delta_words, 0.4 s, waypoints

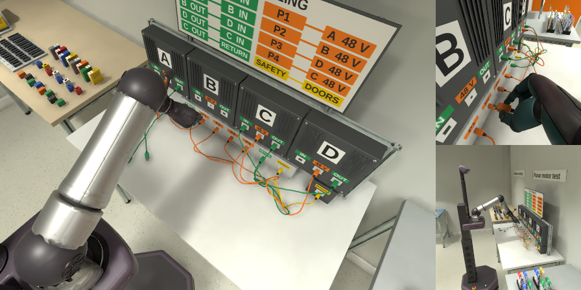R -59 786 670, 34 81 47, 82 -1 -58, 4, tips 16 33 124, 16 58 126, 7 45 62, -10 43 56, -22 41 51. Base. Camera 1760, 2 83 56, 100 -3 0

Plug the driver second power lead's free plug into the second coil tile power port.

R right 24 down 3 away 34 cw 4 close 4t500507498i502490497m500500501r500500500l500500500 B500500500
